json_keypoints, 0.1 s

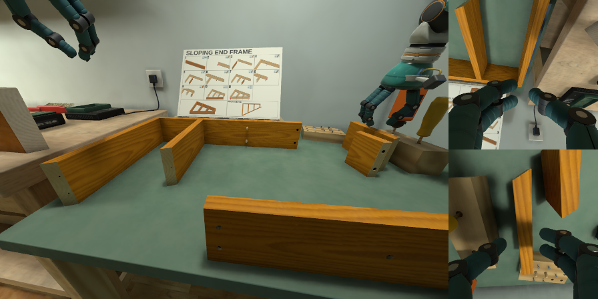R 630 -455 129, 18 -2 -98, 15 99 0, 41, tips 0 -30 146, 12 29 147, -12 29 147. L 523 271 287, 54 1 -84, 0 100 1, 13, tips 0 15 145, 12 -15 147, -12 -14 146. Base. Head 0 25. Camera 198 0 234, 91 0 -42, 0 -100 0
{"right": {"points": [608.2, -452.2, 247.0, 625.5, -485.2, 128.9, 634.6, -424.5, 129.2], "thumb": [0.0, -29.9, 145.7], "index": [11.5, 28.6, 146.9], "middle": [-11.5, 28.6, 146.6]}, "left": {"points": [458.5, 269.9, 388.1, 523.5, 287.5, 287.4, 523.5, 254.4, 287.1], "thumb": [0.0, 15.5, 145.3], "index": [11.5, -15.3, 146.8], "middle": [-11.5, -14.1, 146.1]}, "base": [0.0, 0.0, 0.000], "head": [0.000, 0.435]}

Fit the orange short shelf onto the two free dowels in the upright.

{"right": {"points": [615.2, -451.1, 233.1, 633.3, -478.6, 115.0, 640.8, -429.2, 115.2], "thumb": [0.0, -21.9, 143.7], "index": [11.5, 22.6, 145.9], "middle": [-11.5, 22.5, 145.6]}, "left": {"points": [458.7, 269.9, 387.9, 523.7, 287.7, 287.1, 523.7, 254.2, 286.8], "thumb": [0.0, 15.9, 145.1], "index": [11.5, -15.0, 146.7], "middle": [-11.5, -15.2, 146.5]}, "base": [0.1, -0.1, 0.000]}
